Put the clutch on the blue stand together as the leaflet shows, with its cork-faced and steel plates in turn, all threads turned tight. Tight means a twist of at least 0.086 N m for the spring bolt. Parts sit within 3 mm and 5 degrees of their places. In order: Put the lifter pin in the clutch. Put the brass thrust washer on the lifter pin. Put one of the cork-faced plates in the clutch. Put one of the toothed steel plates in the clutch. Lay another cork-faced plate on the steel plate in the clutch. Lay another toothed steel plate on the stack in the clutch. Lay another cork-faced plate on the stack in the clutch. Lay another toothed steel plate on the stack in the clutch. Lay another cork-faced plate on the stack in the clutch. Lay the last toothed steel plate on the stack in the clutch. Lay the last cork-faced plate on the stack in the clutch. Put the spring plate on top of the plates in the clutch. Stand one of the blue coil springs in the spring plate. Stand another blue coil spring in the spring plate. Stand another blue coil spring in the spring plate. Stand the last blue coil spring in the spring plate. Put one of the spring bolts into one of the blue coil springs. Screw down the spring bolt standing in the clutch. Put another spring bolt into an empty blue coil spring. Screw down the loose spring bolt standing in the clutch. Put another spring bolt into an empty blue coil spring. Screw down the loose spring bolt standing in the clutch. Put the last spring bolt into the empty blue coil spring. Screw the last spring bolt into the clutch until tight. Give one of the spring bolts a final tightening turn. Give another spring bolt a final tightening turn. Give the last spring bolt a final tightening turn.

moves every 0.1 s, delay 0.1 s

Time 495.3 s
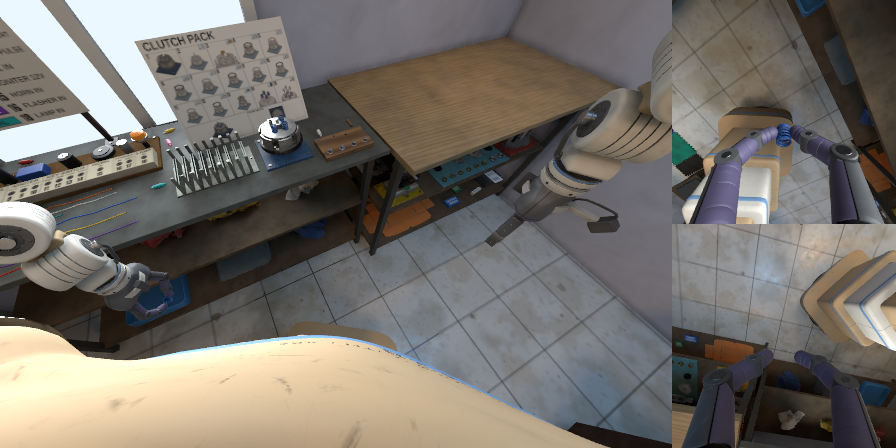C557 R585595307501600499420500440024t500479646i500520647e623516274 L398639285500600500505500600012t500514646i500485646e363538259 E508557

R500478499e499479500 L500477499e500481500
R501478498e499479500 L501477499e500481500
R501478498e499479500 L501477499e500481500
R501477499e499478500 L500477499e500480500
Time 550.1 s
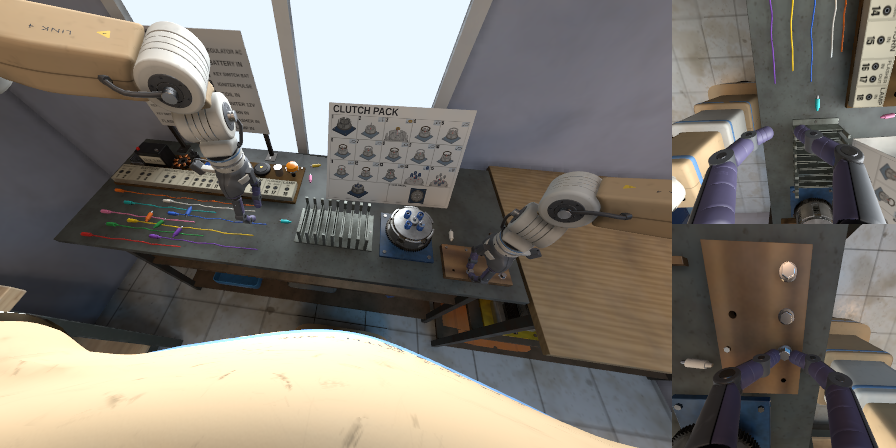C557 R597646307500600500486500401007t500489646i500512646e625540276 L454607330500600500514500599023t500520646i500480647e409515310 E508557

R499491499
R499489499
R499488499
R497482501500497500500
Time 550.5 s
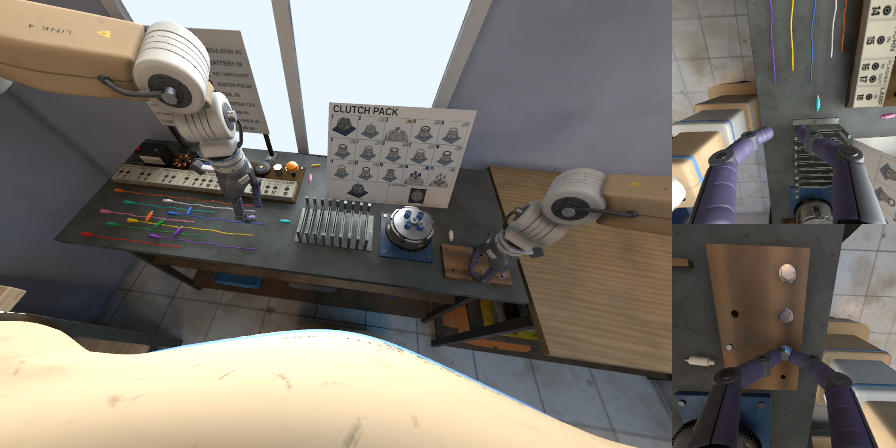C557 R597643307500600500486500401006t500489645i500512646e625538275 L454606330500600500514500599023t500520646i500480647e409515310 E508557

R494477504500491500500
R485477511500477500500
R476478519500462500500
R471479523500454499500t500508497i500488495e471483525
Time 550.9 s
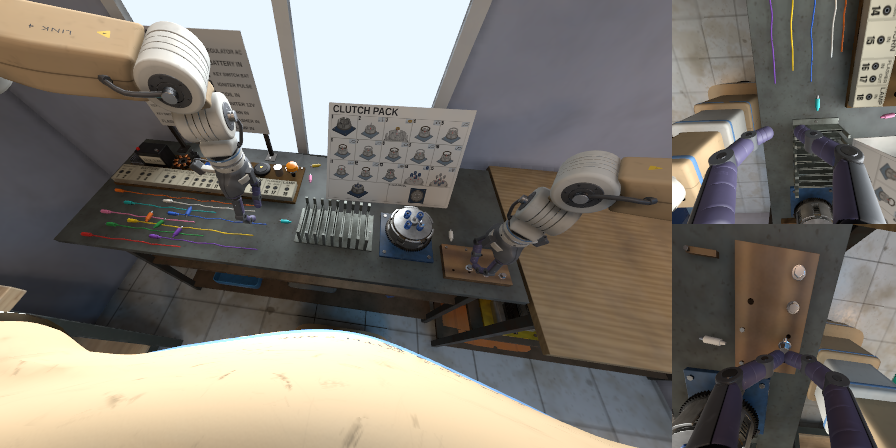C557 R593635311499600501511501401000t500494644i500506643e621532279 L454606330500600500514500599023t500520646i500480647e408515310 E508557

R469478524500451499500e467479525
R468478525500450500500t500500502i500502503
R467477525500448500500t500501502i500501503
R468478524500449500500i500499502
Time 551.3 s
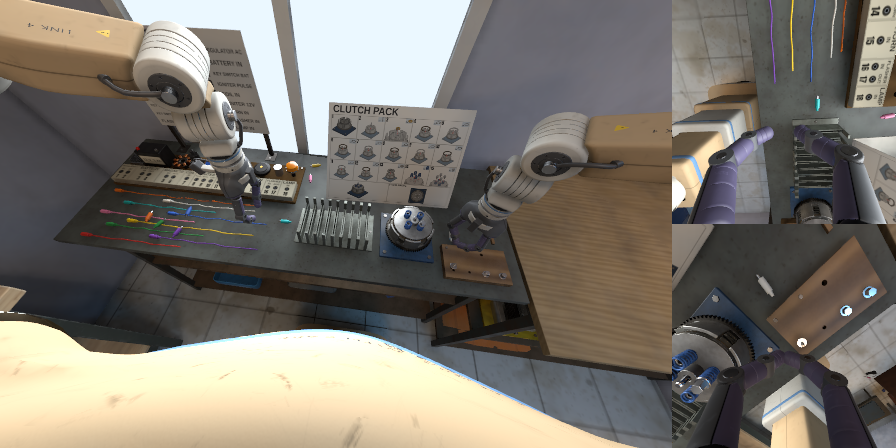C557 R580626322500600500574500433000t500493645i500507645e607524288 L454607330500600500514500599023t500520646i500480647e409515310 E508557

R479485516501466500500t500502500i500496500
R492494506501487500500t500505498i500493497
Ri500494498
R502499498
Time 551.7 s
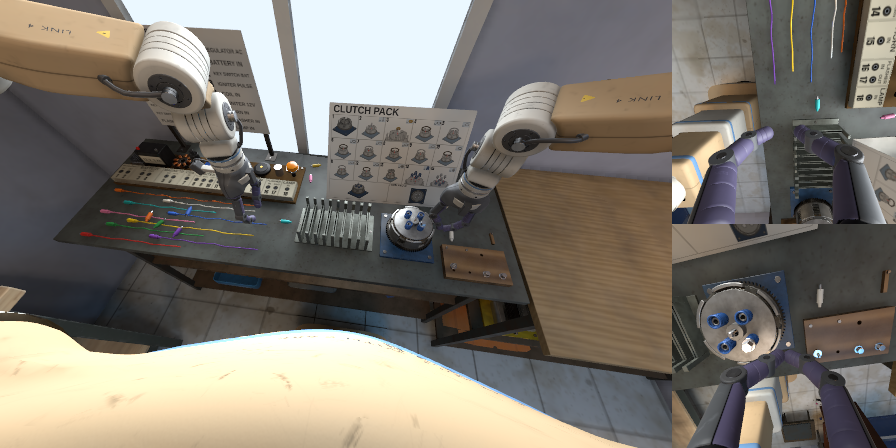C557 R572621328500600500595500468000t500494646i500507647e601521291 L454607330500600500514500599023t500520646i500480647e409515310 E508557

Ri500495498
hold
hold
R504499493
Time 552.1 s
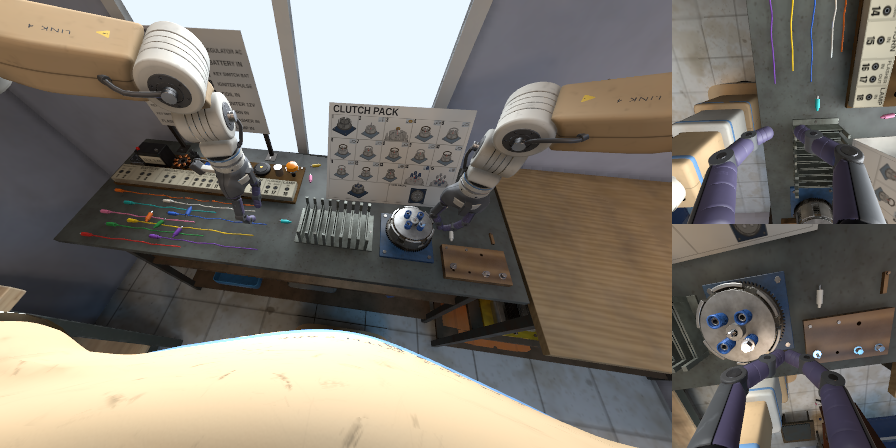C557 R573621328500600500595500467000t500494646i500507647e601521291 L454607330500600500514500599023t500520646i500480647e409515310 E508557

R510500483t500504498i500495498
R516502473
R521503466
R522506463499501500500t500503498i500496498
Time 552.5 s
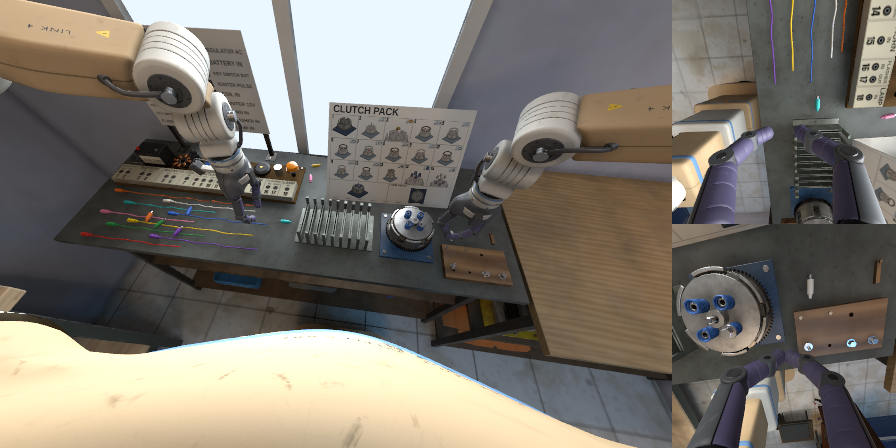C557 R579622318500600501595500467000t500494646i500507647e611521286 L454607330500600500514500599023t500520646i500480647e409515310 E508557

R519511466e529514483
R513519476
R507527484500500500500e511526495
R502530490e503528500
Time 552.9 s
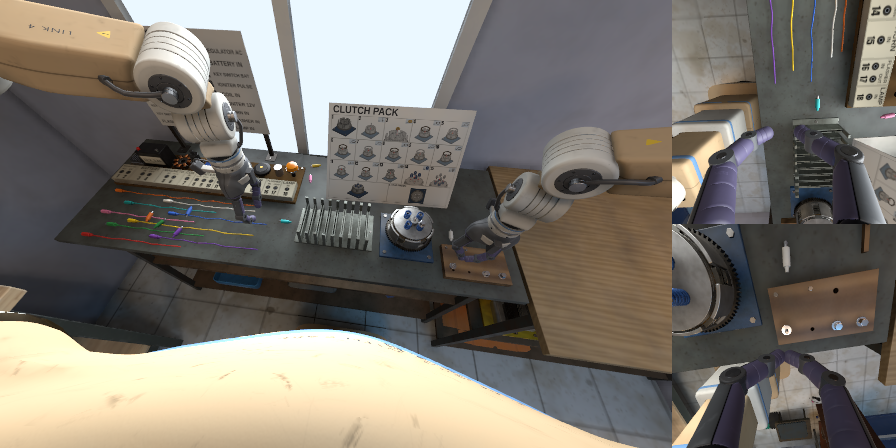C557 R585631307500600500594500467000t500494646i500507646e619528281 L454607330500600500514500599023t500520646i500480647e409515310 E508557

R499529494e498524502
R499523499e496520503
R500515502e497513502
R501510503e496508503
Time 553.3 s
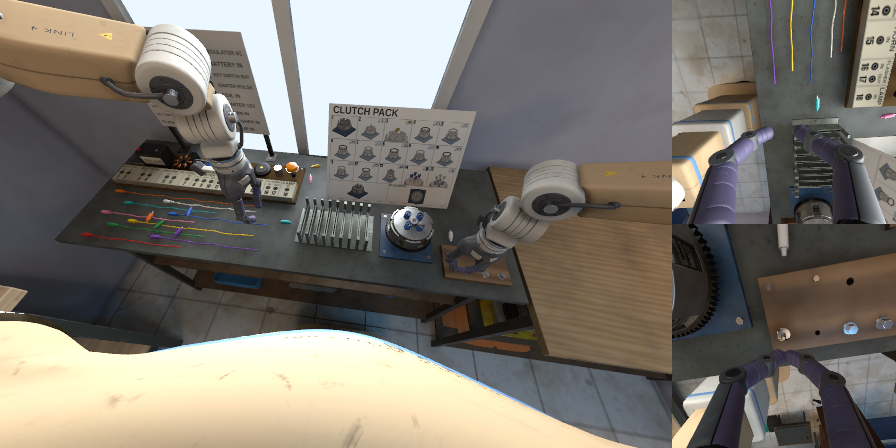C557 R585641306500600500594500467000t500494646i500507646e619535281 L454607330500600500514500599023t500520646i500480647e409515310 E508557

R501504504i500497498
R502502504
R502500504
R502498504t500502499
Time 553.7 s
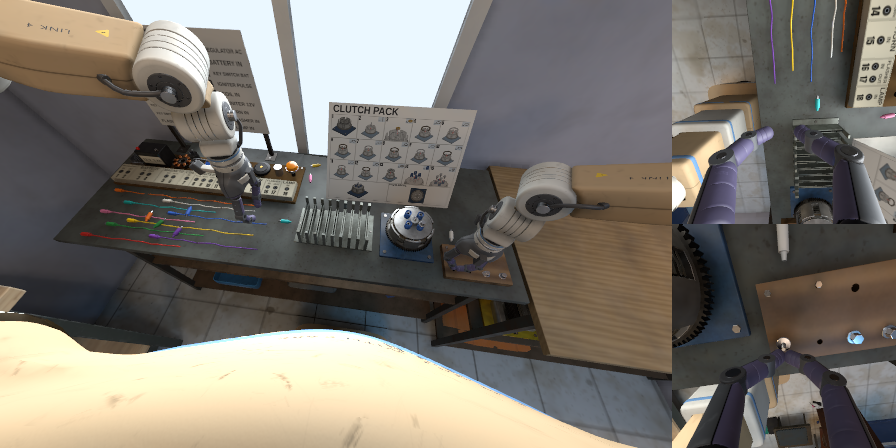C557 R586643309500600500594500467000t500494646i500507646e618537282 L454606330500600500514500599023t500520646i500480647e409515310 E508557

R501497504
R501498505
R502498505
R502498504
